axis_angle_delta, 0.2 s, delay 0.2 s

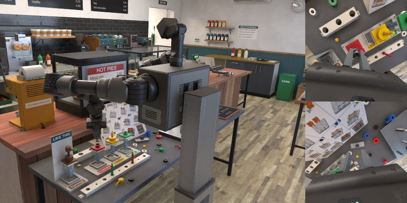R 581 -317 272, 0 1 -100, -42 -91 -1, 32. L 467 172 211, 21 -18 -96, -62 -78 0, 18. Base. Camera -675 1013 856, 62 -73 -29, -75 -66 3

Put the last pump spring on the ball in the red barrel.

right position: 0.0 -0.1 -0.1
left position: 0.1 -0.1 -0.8; rotation: -0.53 -0.85 -0.04 1.4; gripper: 1.4
base: 0.0 0.0 0.0
